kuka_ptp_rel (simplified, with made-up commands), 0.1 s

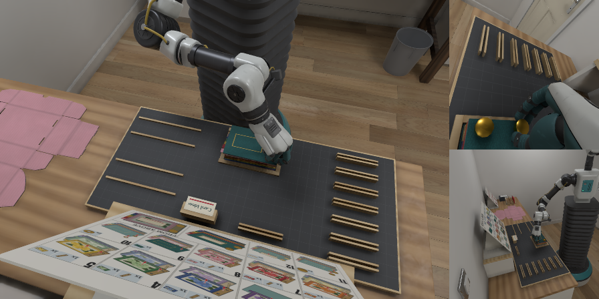R joints -8 44 107 34 -59 16, 425 -417 75, 0 1 -100, 100 -3 0, 16, tips 16 30 125, 24 60 125, 6 62 125, -10 42 57, -22 41 51. Torso joints 428. Base. Camera 600 -789 725, -37 38 -85, 75 66 -3

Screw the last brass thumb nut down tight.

PTP_REL {A1 2.56, A2 -5.50, A3 -0.93, A4 -10.05, A5 -6.34, A6 8.75}
GRIP(0.8)
